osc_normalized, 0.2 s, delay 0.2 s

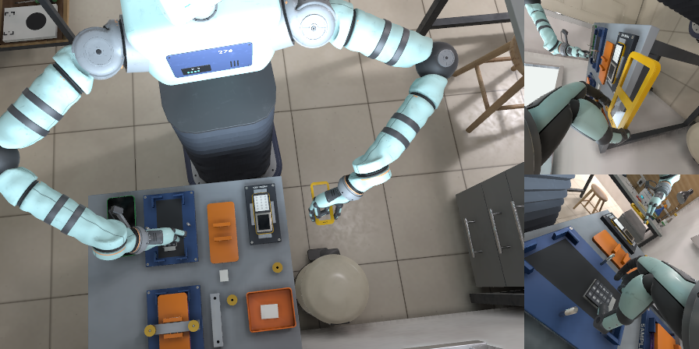R 447 -198 37, 0 0 -100, 8 100 0, 30, tips 13 10 91, 13 69 92, 5 37 62. L 473 215 74, 49 -4 -87, 7 100 0, 28, tips 13 -12 104, 13 -68 105, 5 -38 52. Camera 621 18 1179, -25 5 -97, 18 98 0

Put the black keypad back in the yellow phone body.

[-0.001, -0.004, -0.051, 0.000, 0.000, 0.000, 0.24, 0.000, 0.000, 0.000, 0.000, 0.000, 0.000, 0.000, 0.000, 0.000, 0.000, 0.000, 0.000, 0.000, 0.000, 0.000, 0.66, 0.000, 0.000, 0.000, 0.000, 0.000, 0.000, 0.000, 0.000, 0.000]
